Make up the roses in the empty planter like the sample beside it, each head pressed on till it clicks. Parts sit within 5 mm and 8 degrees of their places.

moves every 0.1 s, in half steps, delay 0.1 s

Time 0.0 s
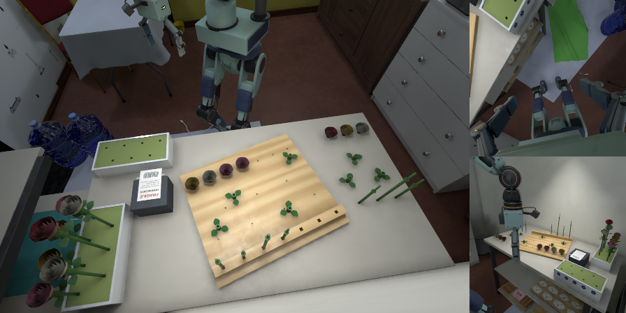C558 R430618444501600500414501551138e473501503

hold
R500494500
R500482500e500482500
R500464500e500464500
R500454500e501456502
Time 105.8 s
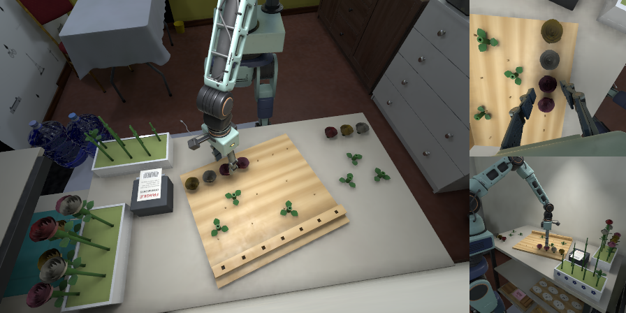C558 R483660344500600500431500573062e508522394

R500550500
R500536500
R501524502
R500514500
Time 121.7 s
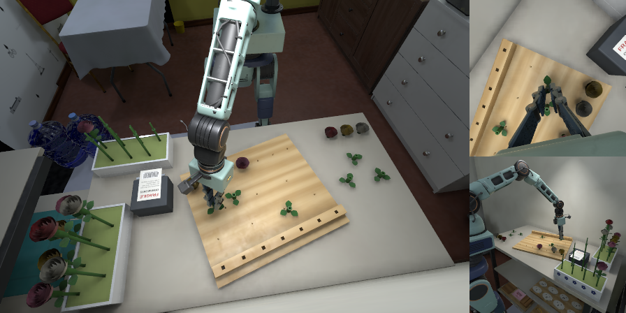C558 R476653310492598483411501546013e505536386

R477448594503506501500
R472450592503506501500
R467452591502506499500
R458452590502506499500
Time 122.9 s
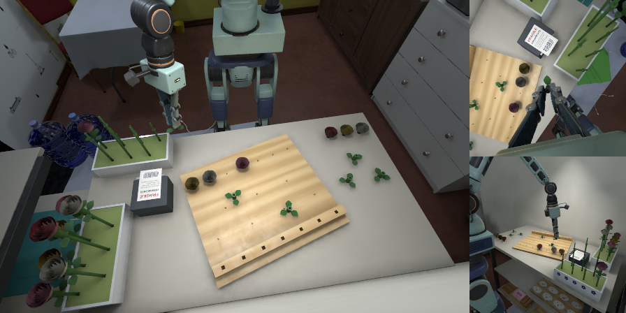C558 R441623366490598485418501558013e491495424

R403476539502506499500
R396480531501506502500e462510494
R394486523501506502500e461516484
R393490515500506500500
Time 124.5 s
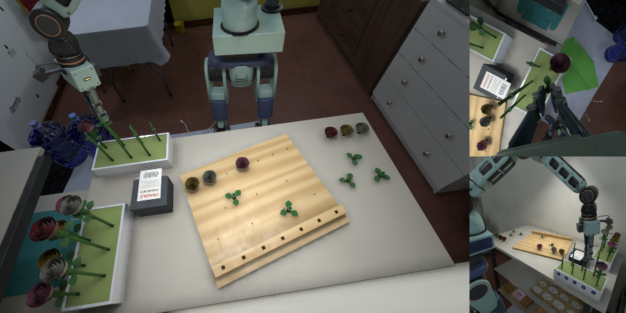C558 R383628372489598486423500564013e459514413

hold
R499512498
R499524498
R499526498
R500520500
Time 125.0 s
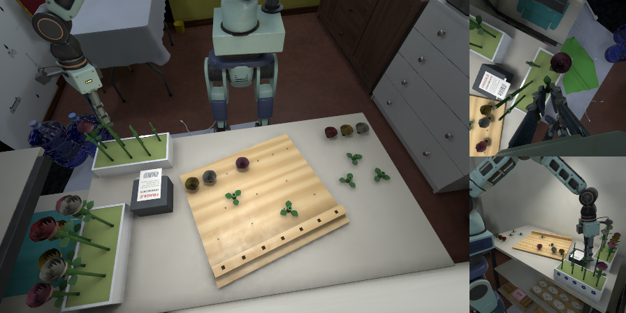C558 R383630372489598486423500564013e458515412

R502516499
R502514499
hold
hold
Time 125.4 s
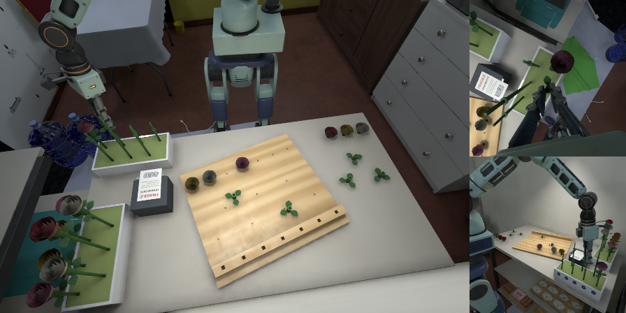C558 R383634372489598486423500564013e457516411

hold
R500514500
R500528500
R500534500
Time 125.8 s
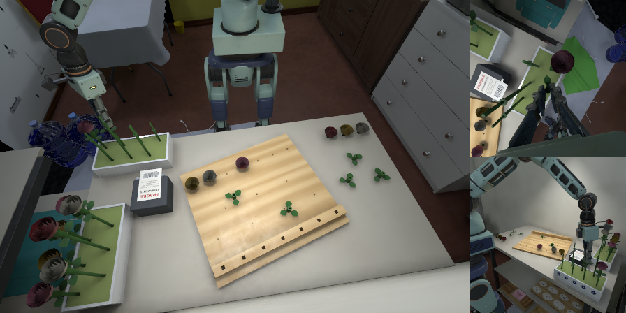C558 R383635371489598486423500564013e456517411

R498530501
R498520501
R501514502
hold
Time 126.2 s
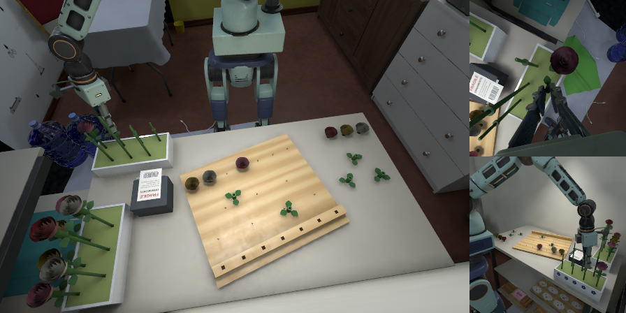C558 R383641372489598486423500564013e454520410

hold
hold
R499500498500500500511
hold
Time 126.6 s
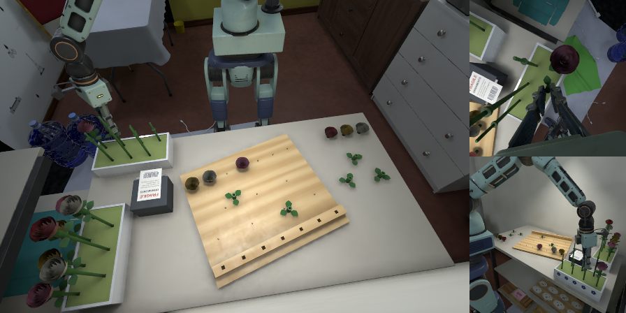C558 R383642372489598486423500564013e454520410

hold
hold
R500486500
R500462500e516484505
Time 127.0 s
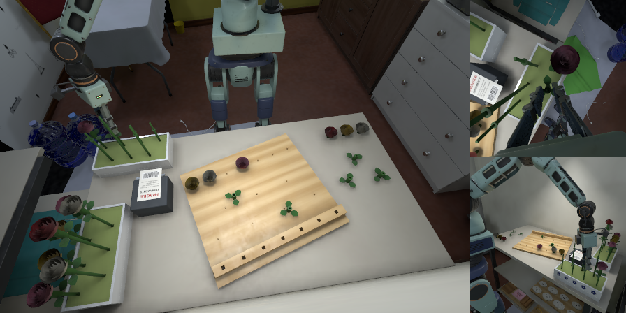C558 R383642372489598486423500564024e454520410

R517448513500500500538e530466513
R543448534e542446526
R568464551
R582482561503502497500
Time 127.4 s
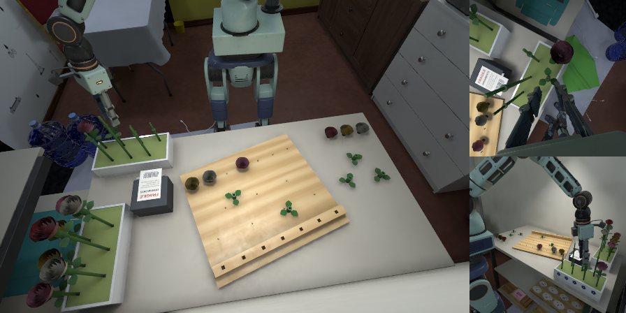C558 R389632376488598486423500564040e460513413

R588498561505504496500
R589506557505504496500
R594510555505504496500
R597514552505504496500
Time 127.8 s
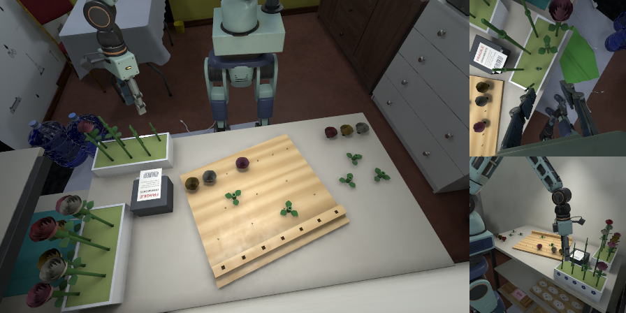C558 R412632391490599489425500566062e473499423

R599516543504504494500
R603518531
R601520512505504496500
R603524493505504496500
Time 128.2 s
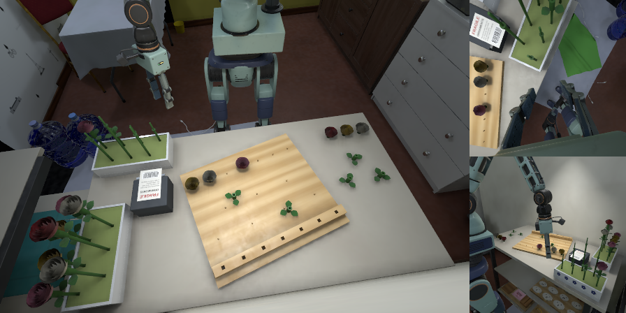C558 R431635398492599491427500568062e480495428

R596526466504504494500
R585528440504504494500
R565526417503504495500
R546522404503504495500
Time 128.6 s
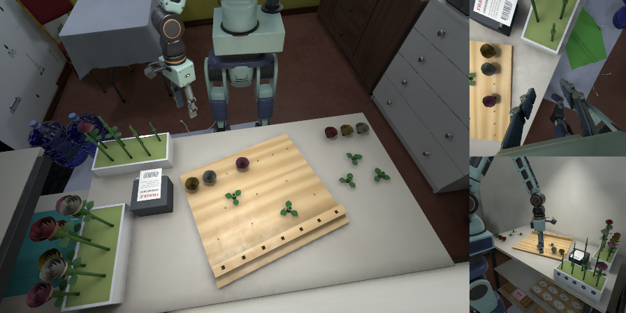C558 R451641389495600495429500571062e489496423

R529520397503504495500
R516518396503502495500e525550435
R507516394503502495500e518554439
R502516392501504497500e507558441
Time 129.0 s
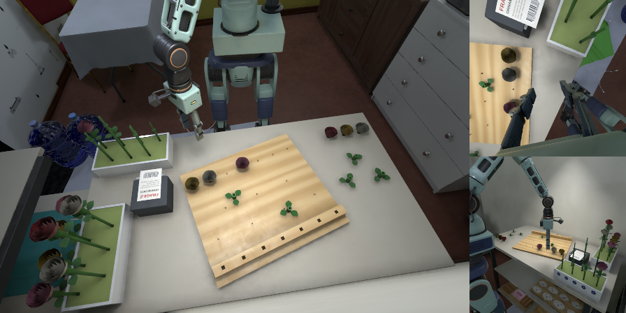C558 R456645366498600498431500572062e496506409

R496520394501504497500
R492522395501502497500
R490528400499502498500
R487536411497502499500
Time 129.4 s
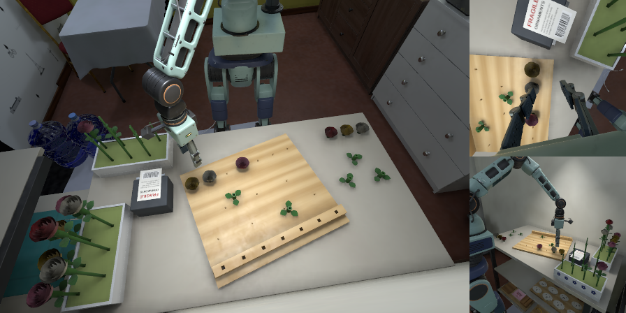C558 R455650340500600500433500574062e496524392

R488542434
R493544466
R497534491
hold
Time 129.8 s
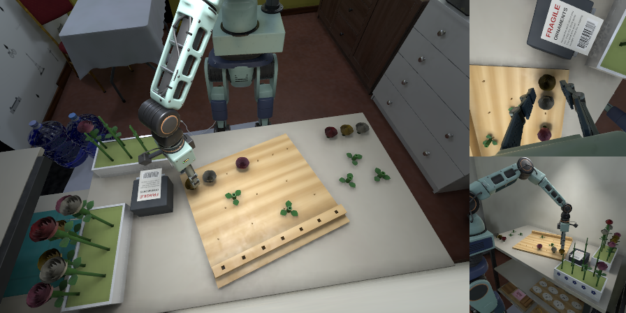C558 R454659331500600500433500574062e493534386

hold
hold
R500500500
R499516498
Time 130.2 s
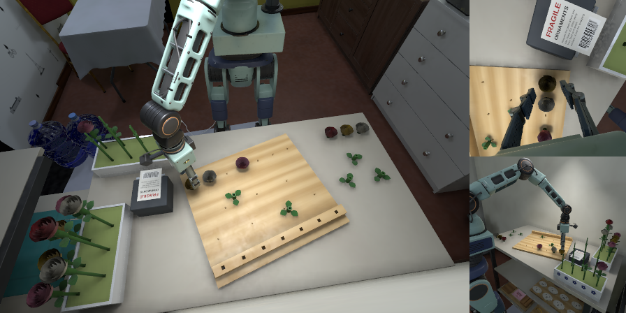C558 R454659331500600499433501574062e493534387

R499540498
R499552498
R500544500
R500530500
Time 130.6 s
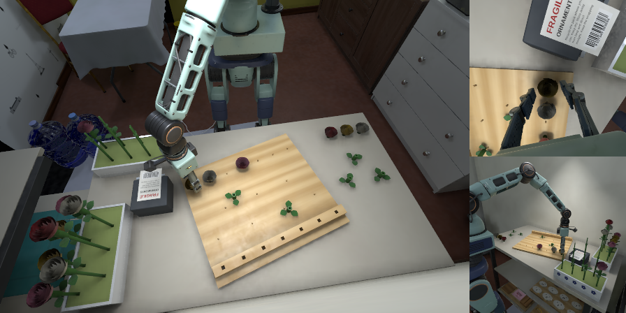C558 R454667331500600500433500574062e492539384

R500518500
R500510500
hold
hold
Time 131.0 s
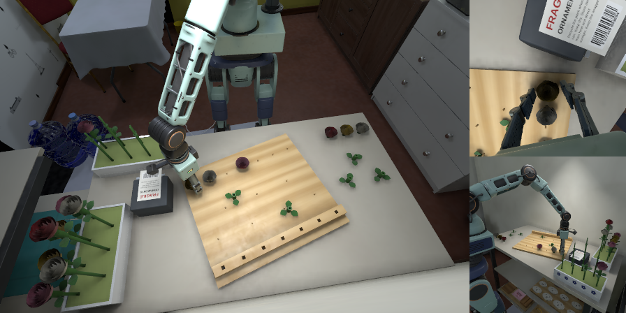C558 R454671331500600499433500574062e491542383

hold
R500500500500500500481
hold
hold
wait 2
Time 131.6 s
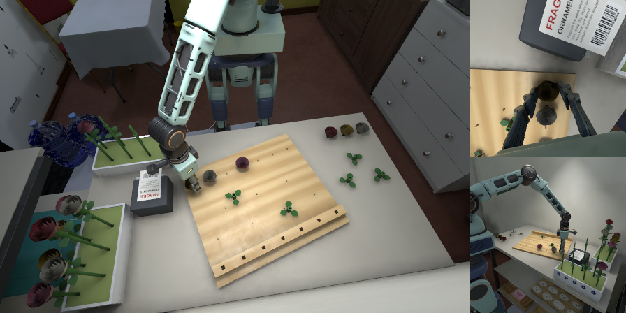C558 R454671331500600499433500574047e491542383

hold
R500488500
R499466503
R492442515
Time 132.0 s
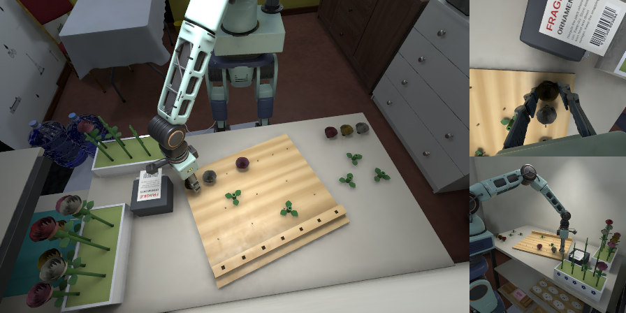C558 R454669331500600499433501574047e491541384

R486426532e507440527
R478418547e506432536
R473422558
R464424563
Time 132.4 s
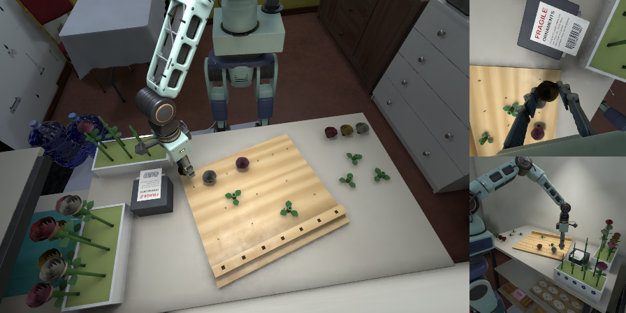C558 R449651340500600498433501574047e492525392

R460428564
R455430561
R451430561
R446434558502498499500
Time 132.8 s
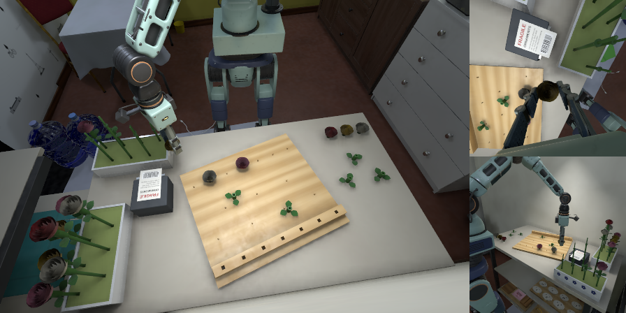C558 R441637352500600498433501574047e490514400

R441438556
R432440550
R429442545
R423446541
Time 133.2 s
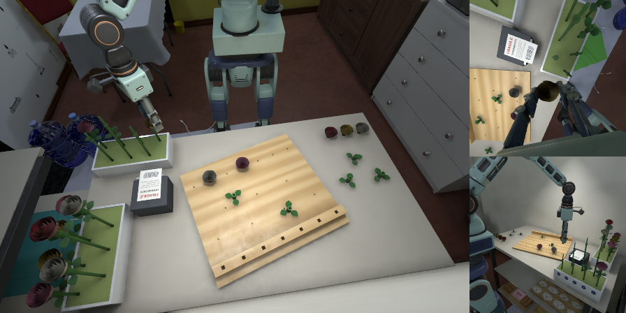C558 R428624364501600499432502574047e485506410

R417450534
R413458529
R410464520
R403472512501500502500e451528487
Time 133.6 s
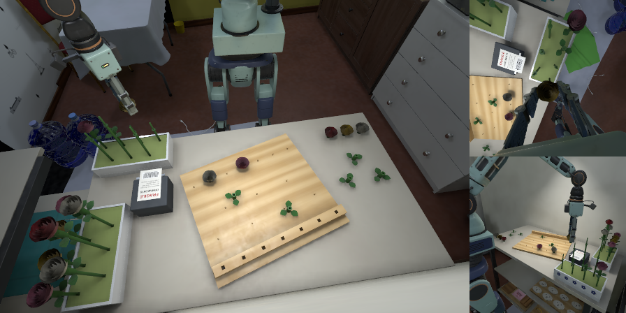C558 R407612372501600499432501574047e474506413

R402482503
R406500498
R416522494
R443538494
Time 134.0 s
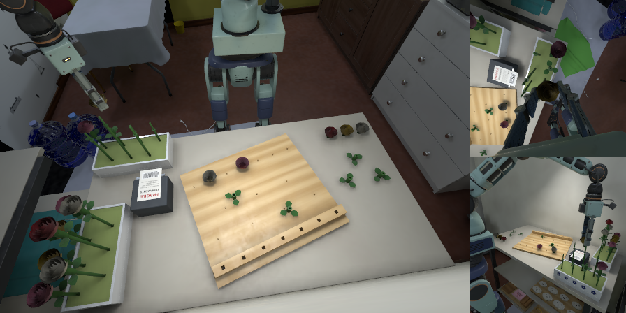C558 R386612371501600499432501574047e460516409

R475542496
R495532497
hold
R501502497
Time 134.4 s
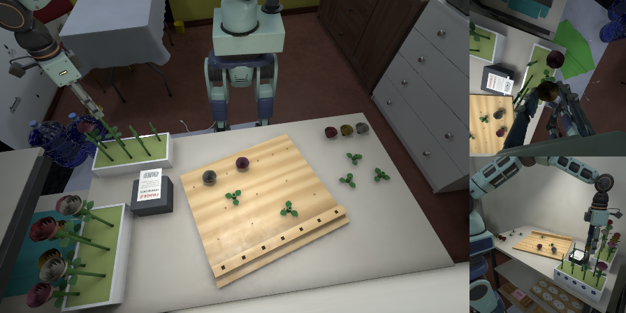C558 R383618371500600499432501574047e457520408

hold
R500500500
R500518500
R500550500
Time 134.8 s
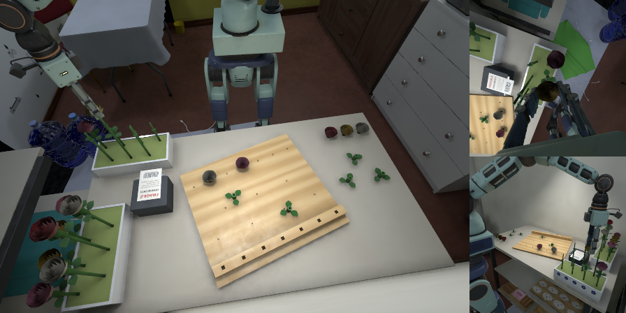C558 R383618371500600499432501574047e457520408

R500566500
R500554500
R501534502
R501524502
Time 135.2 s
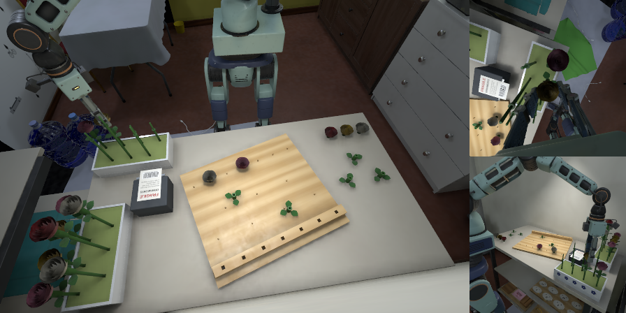C558 R383631371500600499432500574047e455525405

R500518500
R499516498
R500510500
hold
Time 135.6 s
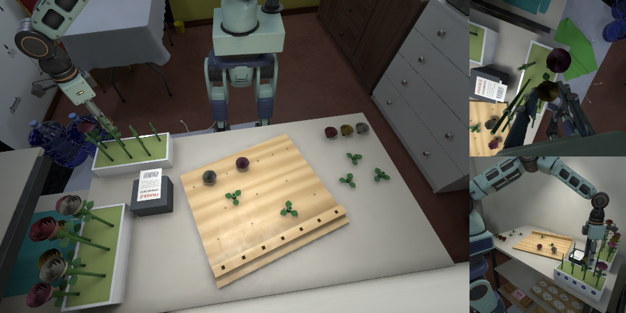C558 R383634371500600499432500574047e454526405

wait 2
R502508499
R502512499
R502516499
R501520502
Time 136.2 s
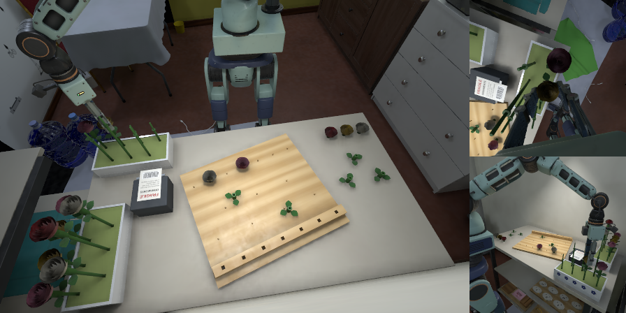C558 R383634371499600499432500574047e454526405

R501518502
R501512502
hold
hold
R501506502
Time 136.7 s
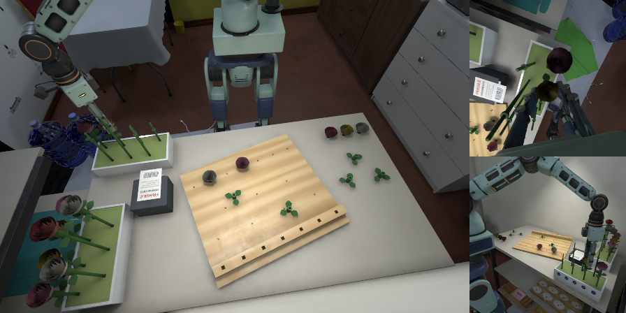C558 R383636371499600499432501574047e454527404

R501500502500500500513
hold
R500500500
hold
